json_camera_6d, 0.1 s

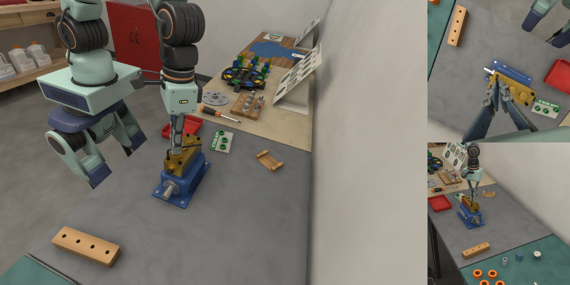R -98 9 541, -14 78 61, -35 -61 71, 3. Base. Camera 541, 10 -76 -64
{"arm": {"position": [-0.098, 0.009, 0.541], "rotation": [-0.926, 0.117, -0.360, -0.353, -0.612, 0.708], "gripper": 0.003}, "base": [0.000, 0.000, 0.000]}

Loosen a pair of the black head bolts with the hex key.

{"arm": {"position": [-0.100, 0.004, 0.544], "rotation": [-0.795, 0.287, -0.534, -0.593, -0.551, 0.587], "gripper": 0.000}, "base": [0.000, 0.000, 0.000]}
